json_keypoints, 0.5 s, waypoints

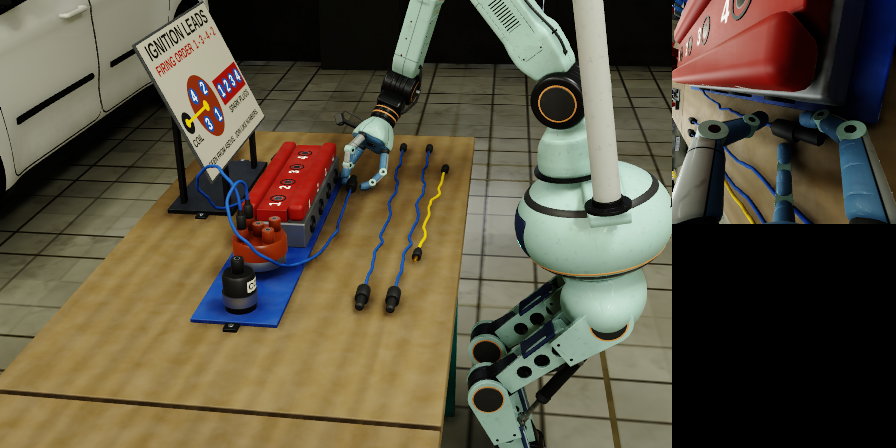R 414 39 26, 37 64 -67, -34 -58 -74, 42, tips 0 -29 147, 25 14 147, -25 15 147. Base. Camera 130 1872 770, 16 -89 -42, -99 -16 -3
{"arm": {"points": [369.0, -38.3, 106.2, 424.1, 56.7, 48.7, 403.1, 21.0, 2.8], "thumb": [0.0, -29.0, 146.7], "index": [24.9, 14.1, 146.6], "middle": [-25.1, 14.7, 146.8]}, "base": [0.0, 0.0, 0.000]}

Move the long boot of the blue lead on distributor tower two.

{"arm": {"points": [367.5, -36.9, 99.7, 423.5, 59.9, 45.0, 401.2, 22.3, -4.5], "index": [27.8, 17.2, 147.4], "middle": [-26.5, 17.3, 147.3]}, "base": [0.0, 0.1, 0.000]}
